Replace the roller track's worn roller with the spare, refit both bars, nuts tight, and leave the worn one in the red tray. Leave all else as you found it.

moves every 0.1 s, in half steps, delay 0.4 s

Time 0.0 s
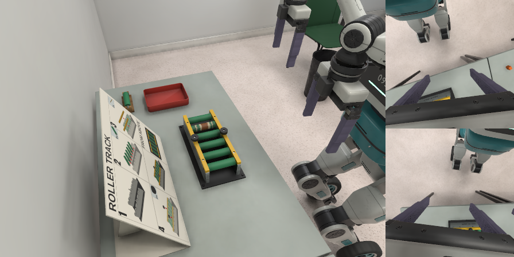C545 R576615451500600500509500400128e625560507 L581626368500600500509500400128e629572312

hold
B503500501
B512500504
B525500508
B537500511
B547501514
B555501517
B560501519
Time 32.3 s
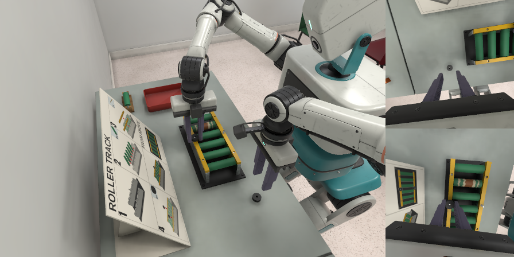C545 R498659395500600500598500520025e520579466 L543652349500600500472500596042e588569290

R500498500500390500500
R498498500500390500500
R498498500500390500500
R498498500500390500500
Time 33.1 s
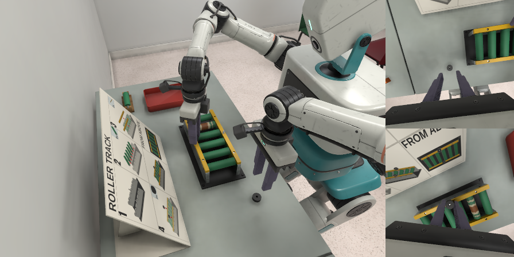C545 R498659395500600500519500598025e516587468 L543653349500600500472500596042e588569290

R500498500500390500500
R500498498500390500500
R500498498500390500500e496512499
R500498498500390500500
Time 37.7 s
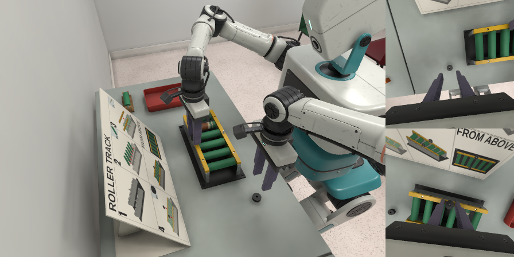C545 R498658395500600500473500596033e514590469 L543653349500600500472500596042e588569290

R500500500
hold
R500500500500500500466
R500500500
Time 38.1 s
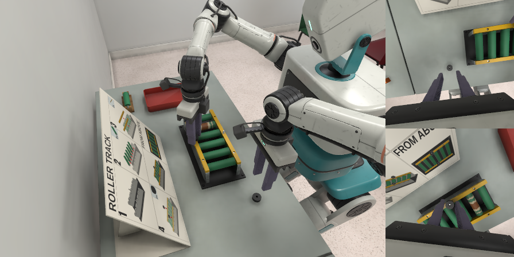C545 R498658395500600500547500588033e517585468 L543653349500600500472500596042e588569290

hold
hold
hold
hold
R500500500500492500500
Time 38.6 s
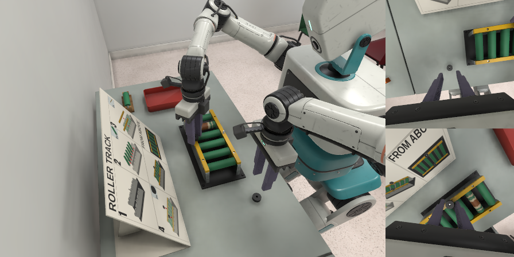C545 R498658395500600500551500586033e517585468 L543653349500600500472500596042e588569290

R500500500500454500500
R500500500500412500500
R500500500500394500500
R500500500500390500500e492516501
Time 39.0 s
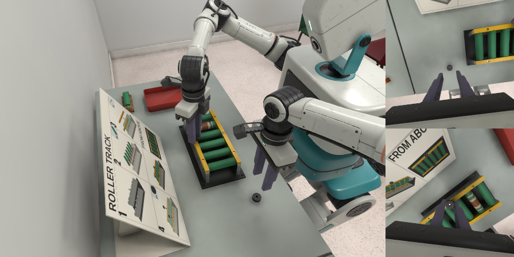C545 R498658395500600500550500587025e517585468 L543653349500600500472500596042e588569290

R500500500500390500500
R500500500500390500500
R500500500500390500500
R500500500500390500500
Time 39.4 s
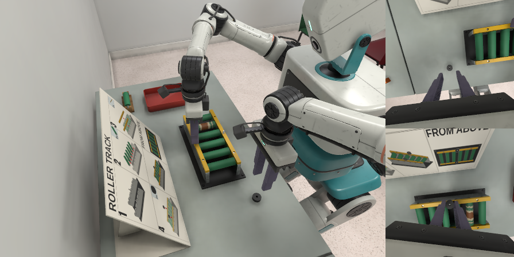C545 R498658395500600500488500599025e515588468 L543653349500600500472500596042e588569290

R500500500500390500500
R500500500500390500500e496512501
R500500500500390500500
R500500500500390500500
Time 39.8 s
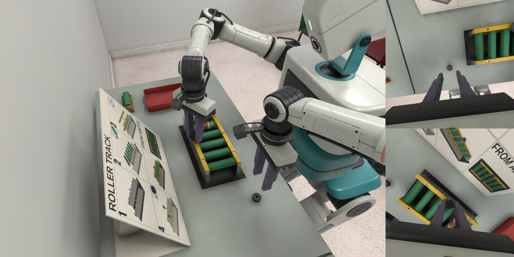C545 R498658395500600500418500557025e513592469 L543653349500600500472500596042e588569290

R500500500500390500500
R500500500500388500500
R500500500500388500500e496512499
R500500500500390500500
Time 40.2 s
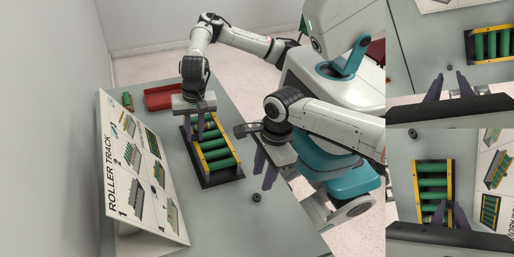C545 R498658395500600500402500478025e512596469 L543653349500600500472500596042e588569290

R500500500500390500500
R500500500500390500500
R500500500500390500500
R500500500500390500500e498510498
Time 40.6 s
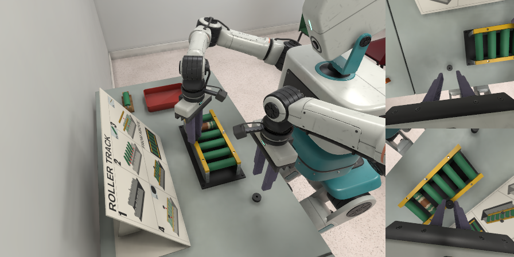C545 R498658395500600500452500412025e511599469 L543653349500600500472500596042e588569290

R500500500500390500500
R500500500500398500510
R500500500500436500508
hold
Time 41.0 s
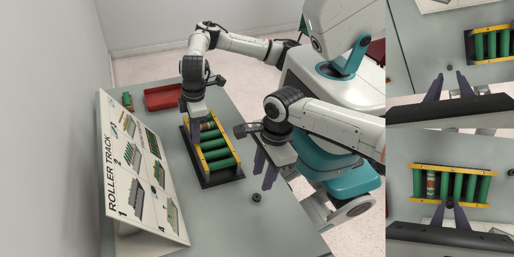C545 R498658395500600500532500405025e510603469 L543653349500600500472500596042e588569290

R500500500500496500500
hold
hold
hold
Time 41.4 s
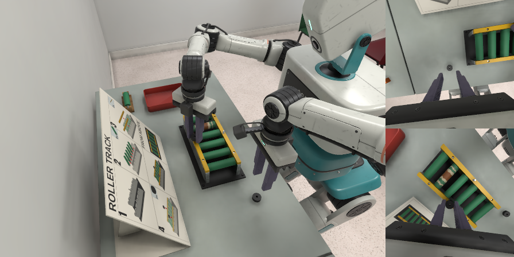C545 R498658395500600500580500440025e510605468 L543653349500600500472500596042e588569290

hold
R500500500500548500500
R500500500500594500500e504482499
R500498500500608500500
R500498500500610500500
R498500500500610500500
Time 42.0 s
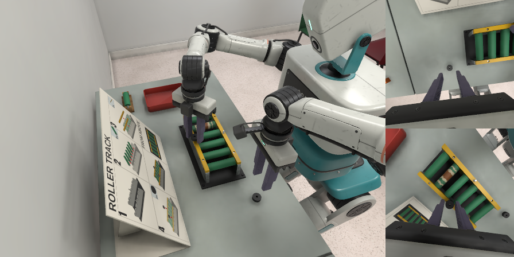C545 R498658395500600500580500440033e510605468 L543653349500600500472500596042e588569290

R500502500500610500500
R500500500500610500500
R500500500500610500500e504484501
R500500500498610500500
